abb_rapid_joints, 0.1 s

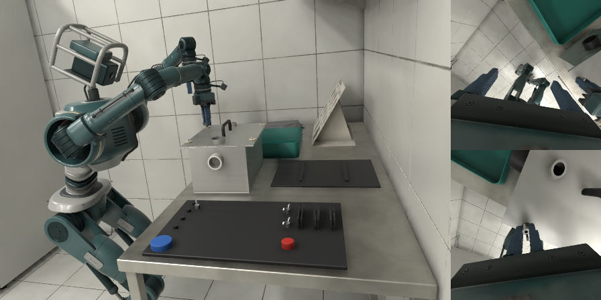R joints 120 -12 -98 62 -58 91 39, 415 138 197, 0 0 -100, 56 -83 0, 14. L joints 158 64 -119 106 -54 114 -108, 327 329 302, 0 0 -100, 49 -87 0, 110. Torso joints 266. Base. Camera 709 -1210 464, -16 95 -27, 98 14 -10
T_ROB_R: MoveAbsJ [119.6,-12.4,-97.8,62.3,-58.1,91.5,38.7], vmax, fine, tool0;
T_ROB_R: g_MoveTo 14.0;
T_ROB_L: MoveAbsJ [157.7,63.9,-119.4,106.0,-53.7,113.8,-108.1], vmax, fine, tool0;
T_ROB_L: g_MoveTo 110.0;
Set_torso [266.2];
Set_base [0.0,0.0,0.0];

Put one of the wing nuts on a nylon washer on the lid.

T_ROB_R: MoveAbsJ [119.6,-12.3,-97.9,62.5,-58.1,91.3,39.1], vmax, fine, tool0;
T_ROB_R: g_MoveTo 0.0;
Set_base [0.1,0.0,0.0];
